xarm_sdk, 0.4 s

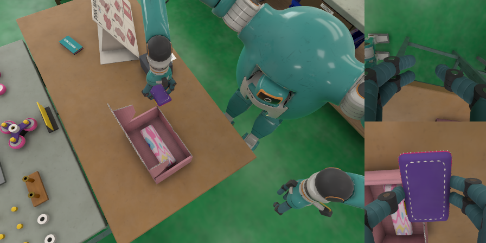R 410 -295 953, 4 -3 -100, -97 25 -5, 51, tips 0 -33 145, 12 36 146, -12 36 146. L 414 258 955, 7 -1 -100, 100 0 7, 24, tips 0 21 145, 12 -20 146, -12 -20 147. Base. Camera 700 46 1678, -33 -25 -91, -68 73 5
right.set_servo_cartesian([409.6, -294.8, 952.5, -177.2, -0.9, -104.4])
right.set_gripper_position(346)
right.move_thumb(0.0, -32.6, 144.7)
right.move_index(11.5, 35.8, 146.1)
right.move_middle(-11.5, 35.9, 146.0)
left.set_servo_cartesian([414.1, 258.3, 954.9, 175.7, 0.5, 89.8])
left.set_gripper_position(164)
left.move_thumb(0.0, 21.3, 145.2)
left.move_index(11.5, -20.0, 146.2)
left.move_middle(-11.5, -20.2, 146.6)
base.move(0.0, 0.0, 0.0)

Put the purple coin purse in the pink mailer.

right.set_servo_cartesian([423.1, -199.9, 949.3, -177.3, -0.7, -103.6])
right.set_gripper_position(247)
right.move_thumb(0.0, -1.0, 132.9)
right.move_index(11.5, 6.9, 138.1)
right.move_middle(-11.5, 7.0, 138.0)
left.set_servo_cartesian([414.2, 258.3, 954.7, 175.7, 0.5, 89.8])
left.set_gripper_position(165)
left.move_thumb(0.0, 21.4, 145.3)
left.move_index(11.5, -19.7, 146.1)
left.move_middle(-11.5, -20.9, 146.6)
